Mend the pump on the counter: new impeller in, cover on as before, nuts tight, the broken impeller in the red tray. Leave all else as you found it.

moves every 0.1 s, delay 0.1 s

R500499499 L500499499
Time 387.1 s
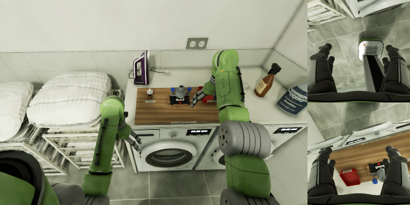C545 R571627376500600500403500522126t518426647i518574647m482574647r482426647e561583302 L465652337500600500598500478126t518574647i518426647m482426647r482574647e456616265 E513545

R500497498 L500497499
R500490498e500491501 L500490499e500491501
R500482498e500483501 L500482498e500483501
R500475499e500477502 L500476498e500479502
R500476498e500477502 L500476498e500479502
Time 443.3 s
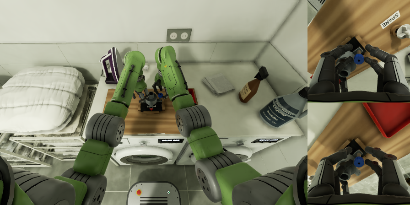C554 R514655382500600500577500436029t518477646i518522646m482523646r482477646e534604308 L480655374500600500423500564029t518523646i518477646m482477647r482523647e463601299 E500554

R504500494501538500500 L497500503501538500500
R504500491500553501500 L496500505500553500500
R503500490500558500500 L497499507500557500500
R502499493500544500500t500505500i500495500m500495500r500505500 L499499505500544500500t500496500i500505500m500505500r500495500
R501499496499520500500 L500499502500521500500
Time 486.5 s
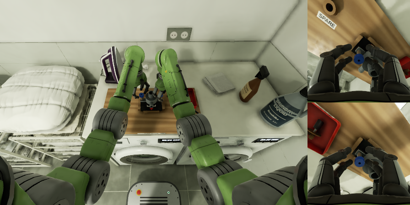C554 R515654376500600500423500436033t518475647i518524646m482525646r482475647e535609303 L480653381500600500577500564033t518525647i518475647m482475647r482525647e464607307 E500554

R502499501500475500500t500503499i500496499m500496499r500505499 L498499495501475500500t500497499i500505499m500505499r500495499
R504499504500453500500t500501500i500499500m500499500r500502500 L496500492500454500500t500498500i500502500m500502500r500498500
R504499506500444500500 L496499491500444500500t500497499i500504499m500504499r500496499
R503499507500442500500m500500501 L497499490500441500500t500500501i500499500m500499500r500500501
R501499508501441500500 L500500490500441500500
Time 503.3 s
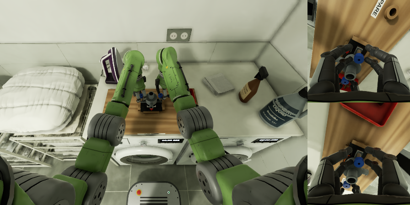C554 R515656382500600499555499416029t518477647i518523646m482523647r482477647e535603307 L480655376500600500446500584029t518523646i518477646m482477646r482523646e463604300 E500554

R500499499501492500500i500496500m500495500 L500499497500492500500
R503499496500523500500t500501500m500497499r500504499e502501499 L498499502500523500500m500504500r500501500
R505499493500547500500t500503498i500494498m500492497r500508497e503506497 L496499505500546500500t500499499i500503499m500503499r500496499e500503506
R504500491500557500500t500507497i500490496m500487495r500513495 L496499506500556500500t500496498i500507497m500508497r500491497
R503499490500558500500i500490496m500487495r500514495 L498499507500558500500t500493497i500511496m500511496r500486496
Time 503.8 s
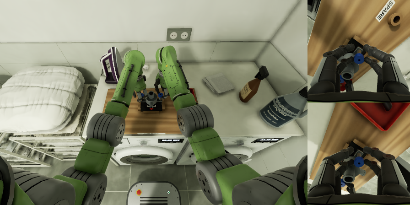C554 R515654381500600500550500414020t518482646i518518646m482520647r482480647e535601307 L480654376500600500450500586019t518518646i518482646m482481646r482522646e463602301 E500554

R501499489500559500500r500513495 L499499508500559500500
R498499490500559500500 L501499508500559500500t500497499i500505498
R496499491500559500500i500499500 L503499507501559500500
R495499492500555500500 L504499505501555500500
R497499495500534500500t500497501i500504501m500491497r500508497 L503499503500535500500t500503501i500496502m500508498r500493498
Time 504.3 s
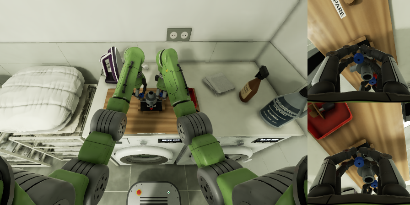C554 R515654377500600500446500416004t518489644i518508642m482520646r482482646e535609304 L480654380500600500554500584003t518512644i518493642m482481646r482519646e464605306 E500554

R499499498500508500500t500492502i500510503m500498499r500501499 L501499500500509500500t500508502i500489503m500501499r500499499
R502499502500477500500t500489503i500514504m500502500r500496500 L498499496501478500500t500511503i500485504m500497501r500503501e499504499
R504499505500454500500m500503500r500496500e501495503 L496499493501453500500m500497500r500504501e497502495
R504499507500443500500r500496500e501499505 L496499491500442500500m500497500e497497493
R503499507500441500500m500501500 L498500490500441500500m500498500
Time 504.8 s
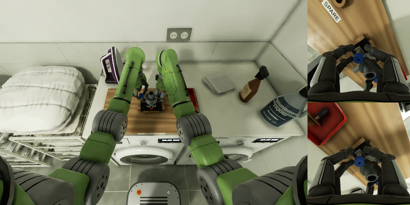C554 R515655377500600500450501413026t518479646i518520646m482523646r482479646e535610304 L480654380500600500550500586025t518522646i518480646m482478647r482522646e464607306 E500554

R501499507500441500500r500499500 L500500490500441500500m500499500
R499499507500441500500 L502499490500441500500
R497499507500441500500 L503499490500441500500
R496499506501445500500t500503500i500498500m500498500r500502500 L504499491500445500500t500497500i500502500m500502500r500497500
R497499503501466500500t500505500i500495500m500496500r500504500 L503499494500466500500t500495500i500504500m500505500r500494500
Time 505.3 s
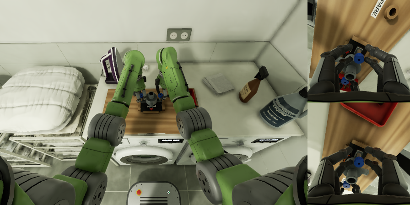C554 R515655382500600499555499416029t518477647i518522646m482523646r482477646e535605308 L480655376500600501446499584029t518523647i518477646m482477646r482523647e463604300 E500554

R499499499501492500500m500496500 L501499498500493499500t500495500i500504500
R502499496500523500500m500496500r500504500 L498499502500523500500t500499500i500501500m500501500r500498499
R505499493500547500500t500502499i500498499m500497499r500502499 L496500504500546500500t500497498i500504498m500504498r500493497
R505499491500557500500t500505498i500493497m500492497r500507498 L496500506499557500500t500494498i500509497m500509497r500488496
R503500489500558500500t500508497i500489496m500487495r500512496 L498499507500558500500t500492497i500511496m500512496r500486495
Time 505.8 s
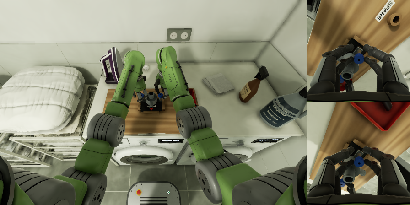C554 R516655381500600500550500414019t518482646i518518646m482521647r482480646e535605307 L480655376500600500450500586020t518518646i518481646m482480646r482521647e463604301 E500554

R500499490500559500500 L501499507500559500500t500495498
R498499490500559500500m500487496 L502499507500559500500
R496499491500559500500t500493503i500508504m500497501r500501501 L504499507501559500500t500506503i500492504m500501501r500497500
R495499492500555500500t500489503i500513504m500500501r500498501 L506499506501555500500t500511503i500487504m500498501r500501500
R496499495500535500500t500488502i500514503m500502500r500495501 L504499503500535500500t500511503i500487504m500496501r500503501
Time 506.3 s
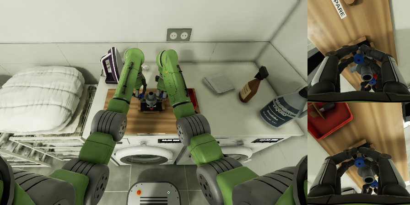C554 R516655377500600500446500416004t518489644i518509643m482521647r482481646e535612304 L480655380500600500553500584005t518512644i518490643m482481646r482520646e464607306 E500554

R498500498500509500500r500495500 L501499500500509500500t500507501i500492501m500496500r500503500
R502499502500477500500t500497500 L497499496501478500500m500497500
R504499505499453500500r500499499 L496499493501453500500m500499500
R504499506500443500500 L496499490500443500500
R503499507500441500500r500501500e501495503 L498499489500441500500e498497494
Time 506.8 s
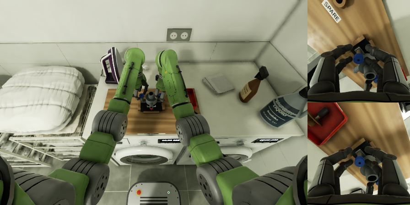C555 R515655377500600500450500413030t518477646i518522646m482524647r482476647e535612304 L480655380500600500550500587029t518523647i518477646m482476647r482523647e464607305 E500554

R501499507500441500500 L500499490500441500500m500501500
R499499508500441500500 L502500490500441500500
R497498507501442500500 L503499491500441500500
R496499505501446500500 L504500492500445499500
R497499502500466500500 L503499494500466500500
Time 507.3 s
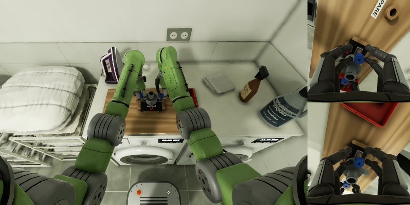C554 R515655382500600500555500416030t518477646i518523646m482523647r482477647e535606308 L480654376500600500445500584030t518523647i518477646m482477647r482523647e463604300 E500554

R499499500500487500500 L501499497500488500500
L500499499
hold
Rt500502500i500498500m500497500r500503500 Lt500496500i500502500m500504500r500497500
R500499498t500505500i500495500m500495500r500505500 L500499499500500500500t500494500i500505500m500505500r500495500
R500499498500504500500m500495500 L499499499500503500500r500495500
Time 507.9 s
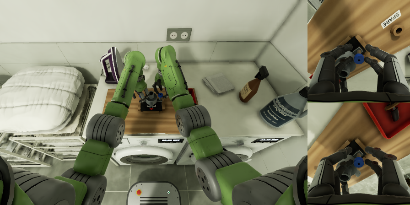C554 R515655383500600500578500437029t518477646i518522646m482523647r482478647e534604309 L481654375500600500423500564029t518522647i518477646m482478647r482523647e463602299 E500554

R502499495500525500500t500501499i500498499m500497499r500503499 L497499501500524500500t500498499i500502500m500503499r500497499
R504499493500547500500t500502498i500495497m500493497r500507497 L496500504500547500500t500497498i500505498m500508497r500493497
R505499491500557500500t500506497i500491496m500487495r500512495 L497500506500557500500t500500499i500501500m500503499r500496499
R503499490500558500500i500491497r500512496 L498499507500559500500t500500501r500495500
R501499490500558500500 L500499508500559500500t500501501r500494500
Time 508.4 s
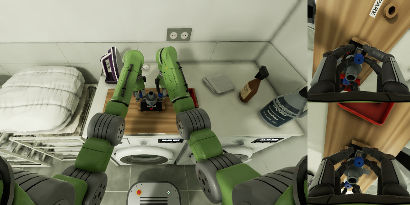C554 R516655380500600500530500405016t518483645i518515644m482520646r482481646e535608307 L479655377500600500469500595017t518516645i518483646m482481647r482521647e463604302 E500554

R499499490500559500500 L501499507500559500500m500503499
R497499491500559500500 L503499506501558500500m500504499r500494499
R495499492500554500500 L504499505501554500500t500503500i500497500m500502499r500497498
R497499495500534500500t500498501i500503501m500491497r500507497 L503499503501535500500t500506500i500495500m500499499r500500498
R499499499500509500500t500493502i500509503m500498499r500500499 L501499500500509500500m500498499
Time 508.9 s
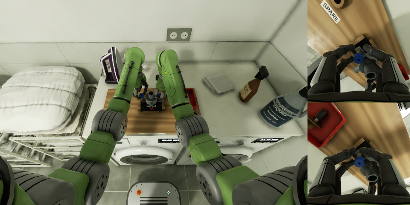C554 R515655376500600500431500428006t518487643i518509642m482520646r482482646e535615304 L480654381500600500569500572020t518518646i518482646m482480647r482520648e464607307 E500554

R502499502500478500500t500491503i500513504m500502500r500496501 L498499496500478500500r500501499
R504499505500453500500t500492502i500511503m500502500r500495501 L496499493500453500500
R504499507500443500500m500502500 L496500491500443500500m500499500r500501500
R503498507500441500500 L497500490500441500500r500501500
R501499507500442500500 L500499489500442500500r500502500
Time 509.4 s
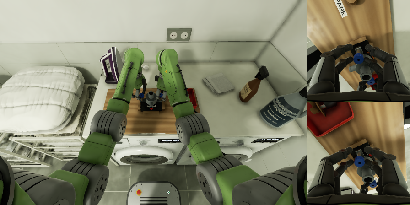C554 R516655378500600500470500404028t518477646i518521646m482523646r482477646e535612305 L479654379500600500530500595029t518523646i518477646m482478646r482521646e463606305 E500554

R499499507501442500500e499493504 L502499489500441500500e500496493
R497499507501441500500 L504499491500441500500
R496499505500445500500t500502500i500498500m500498500r500503500 L504499492500446500500t500498500i500502500m500502500r500498500
R497498503500466500500t500504500i500496500m500496500r500505500e498487504 L503499495500466500500t500495500i500505500m500504500r500496500e501496499
R499499499501492500500t500504500i500495500m500496500 L501500498499492500500e501499503
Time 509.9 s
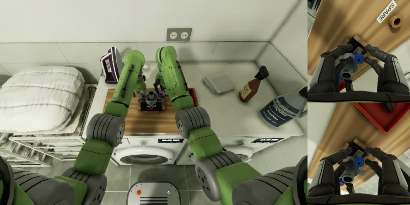C554 R515655382500600499570499429029t518477646i518522646m482523646r482477647e534606309 L480654375500600501430500572029t518523646i518478646m482478646r482523646e463603299 E500554

R502499496501523500500t500504500m500496500r500504500 L498499502500523500500t500499500i500501500m500500501r500499500
R505500493500547500500t500501500i500497499m500496499r500504499 L496500504500546500500t500498499i500504499m500504499r500495499
R505500491500557500500t500504498i500493497m500491497r500509497 L496499506500557500500t500495498i500508497m500509497r500490497
R503500490500558500500t500506497i500490496m500487495r500513495 L497499507500558500500t500493497i500511495m500512495r500487495
R500499490500559500500 L500499507500559500500i500508497m500511496r500488496
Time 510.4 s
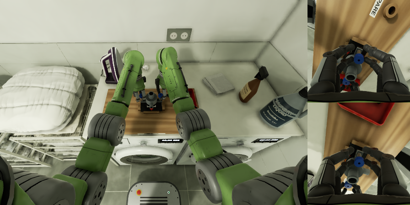C554 R516655381500600500531500405017t518482646i518516645m482521647r482481647e535609307 L479655377500600500470500595017t518517646i518484645m482481646r482521646e463605302 E500554

R498499490500559500500t500503499 L502499507500559500500
R497499490500559500500r500511496 L504499507501559500500
R496499492500554500500 L505498506501555500500
R496499495500534500500t500497501i500503501m500491497r500507497 L504498503500535500500t500503501i500496501m500507498r500493498
R499499499500508500500t500493502i500510503m500498499r500500499 L501499499500509500500t500507502i500490503m500501499r500499499
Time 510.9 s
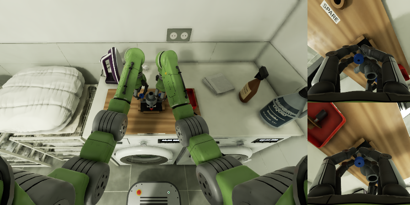C554 R515656376500600500431500428004t518488644i518508642m482520646r482482646e535615304 L480655381500600500570500572004t518512643i518492642m482481646r482520646e464608307 E500554

R502499502500478500500t500490503i500514504m500502501r500496501 L498499496501477500500t500510503i500486504m500497501r500503501
R504498505500453500500i500512503m500502500r500495501 L496499493501453500500m500496500
R504499507500443500500m500502500 L496499490500443500500m500497501r500503501
R503499507500441500500m500501500 L498499489500441499500m500498500
R501499507500441500500 L500500490500441500500t500501500r500501500
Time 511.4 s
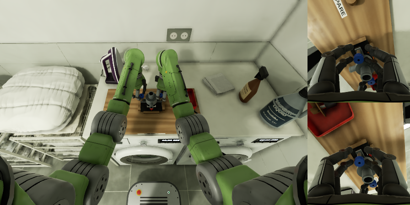C554 R516655378500600500470500405028t518478647i518521646m482523646r482477647e535613305 L479655379500600500530500595027t518522646i518479646m482477646r482522647e464607304 E500554

R499499507501442500500 L501500490499441500500i500499500m500501500
R497499507501442500500 L504499491500441500500m500501500
R495499506500445500500t500503500i500498500m500497500r500503500 L504499492500445500500t500497500i500503500m500503500r500497500
R497498503500466500500t500505500i500496500m500495500r500505500 L503499494500466500500t500495500i500505500m500505500r500494500
R500499499501492500500i500496500m500495500r500505500 L501500498500492500500m500505500
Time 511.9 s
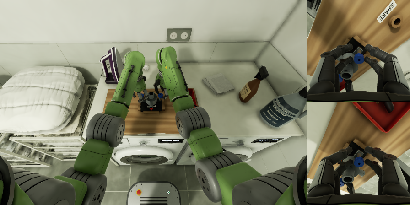C554 R515655382500600500570500429028t518478647i518522646m482523647r482477647e534606309 L480655375500600500430500571028t518522646i518478646m482478647r482523647e463602300 E500554

R503499495501522500500t500502499m500497499r500503499 L498499502500523500500t500499500i500502499m500503499r500496499
R504499493500546500500t500504498i500493498m500492497r500508497e501504499 L496499504500547500500t500497498i500506497m500507497r500492496e499509510
R504500491500557500500t500507497i500489496m500487495r500513495e501499500 L496499506500557500500t500494497i500510496m500512495r500487495e500511511
R503499490500559500500t500507498i500490496 L498499507500558500500r500487495
R501499490501559500500m500487496r500512496 L500499508500558500500
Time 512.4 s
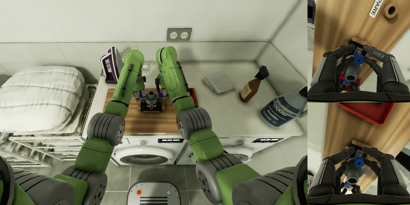C554 R516655381500600500531500405013t518485645i518514645m482520646r482481646e535606307 L479654377500600500470500595013t518516645i518486644m482481646r482520646e463604302 E500554

R499499490500559500500 L502499507500559500500
R497499491500559501500t500493503i500509504m500497500r500501501 L504498507500559500500
R495499492500555500500t500490503i500513504m500500501r500498501 L505499506501555500500
R497499495500535500500t500489502i500514504m500502500r500495501 L504499503501535500500t500502501i500497501m500507497r500491497
R499499498500508500500r500495500 L502498499500509500500t500507502i500490503m500501499r500498499
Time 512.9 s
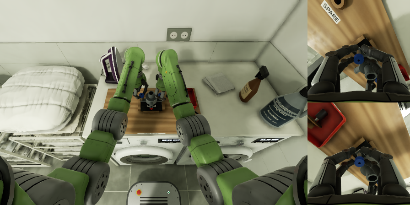C554 R515654376500600501431500428015t518484646i518515645m482522647r482481647e535612304 L480654381500600500569500572005t518513643i518491642m482481646r482519646e464607307 E500554

R502499502500478500500m500501499 L498499495500478500500t500510503i500486504m500497501r500503501
R504499505500454500500r500499500e501496506 L496499492500453500500m500497501r500504501
R505499506500443500500e501495508 L496499490500443500500m500497501e498496497
R503499506500441500500e501497505 L498499490500441500500m500498500r500502500e498496493
R501499507500441500500e500500505 L500500490500441500500m500499500e498494492
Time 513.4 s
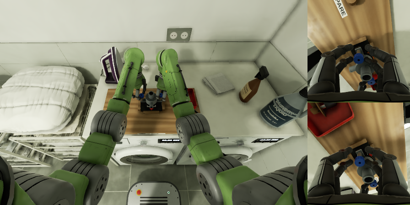C554 R516655378500600500470500405030t518477646i518523647m482524647r482476647e535612305 L479655379500600500530500595028t518522646i518478646m482478647r482523647e464607305 E500554

R499499508500441500500 L501499490500441500500r500500499
R497499507500441500500 L503499491500441500500
R495499505501445500500 L505499492500445500500
R497499502501466500500 L503500494500466500500
R499499500501488500500 L501499497500488500500r500500501
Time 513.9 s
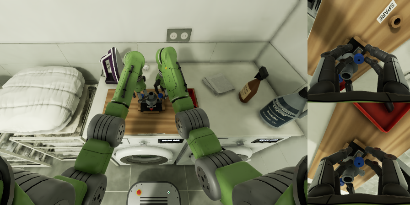C554 R515656382500600500570500429030t518477646i518523647m482523646r482477647e534608309 L480655375500600500430500572029t518523647i518477646m482477647r482523646e463603300 E500554

L500499499500498500500
R500499498500500500500 L500499499
hold
hold
Rt500502500i500496499m500498500r500504499 Lt500497500i500503500m500503500r500496500
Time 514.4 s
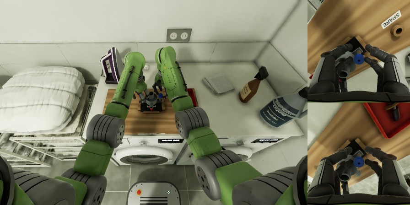C554 R514656383500600500578500437030t518477646i518523647m482523646r482477647e534608309 L481656374500600500423500563029t518523647i518477646m482477647r482523647e463603299 E500554

R501499498500504500500t500505500i500494499m500495500r500506499 L500499499500504500500t500495500i500505500m500505500r500494500
R503500495500525500500i500495500r500505500 L498499501500524500500m500505500
R505500492500547500500t500501500i500499500m500499500r500501500 L496499504500546500500t500499499i500503499m500503499r500495498
R505499491500556500500t500502499i500497499m500495498r500505498 L497499506500557500500t500497498i500506497m500507497r500491496
R503499491500558500500t500505498i500492497m500490497r500511496 L499499507500559500500t500494497i500510496m500512495r500486494
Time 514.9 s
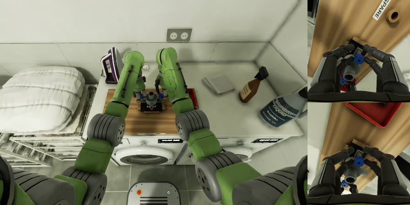C554 R516656381500600500541500409021t518481646i518518646m482521647r482479647e535610308 L479655376500600500459500591020t518518646i518482646m482480647r482521647e463604301 E500554

R501500490500559500500t500507497i500489495m500487495r500513495 L501499507500559500500
R499499490500559500500i500491497 L503499507501559500500
R497499490500559500500 L505498506501559500500
R496499491500555500500i500499500m500488496 L506498505500555500500
R497499495500534500500t500498501i500503501m500491497r500508497 L505499502500535500500t500502501i500497501m500507498r500491497
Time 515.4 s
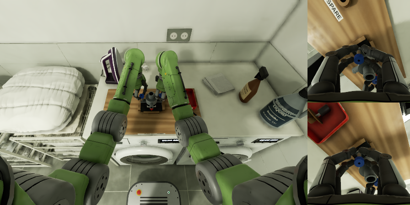C555 R515656376500600501437501422003t518488643i518507642m482520646r482482646e535616305 L480656381500600500562500578005t518512643i518492643m482481646r482520646e464608305 E500554

R499498498499508500500t500493502i500510503m500498499r500501499 L503498499501509500500t500507502i500490503m500501500r500498499
R503498501499477500500t500489503i500514504m500502501r500496501 L499498495501478500500t500510503i500486504m500496501r500503500
R505499505500453500500i500512503m500503501r500495501 L497499492500453499500
R504499506500443500500 L497499490500442499500m500496500r500503500
R503499507500442500500 L498499490500441500500m500498500
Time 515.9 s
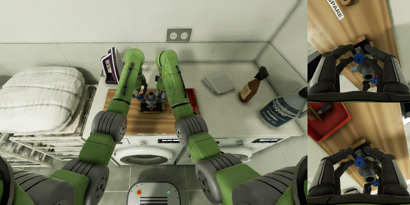C554 R516656377500600500460500408027t518478646i518521646m482523647r482478647e535616305 L480655380500600500540500592027t518522646i518479646m482478647r482522646e464607305 E500554

R501499508501442500500 L500500490500442500500t500501500r500501500
R499499508501441500500r500501500 L501500490500442500500
R497499506500441500500r500501500e499492504 L503499490499441500500r500499500e501495495
R496499505500445500500t500503500i500498500m500496500r500503500 L505499492499445500500t500497500i500503500m500503500r500498500
R497499503500466500500t500505500i500496500m500494500r500505500e499489504 L504499495500466500500t500495500i500505500m500505500r500496500e502497501
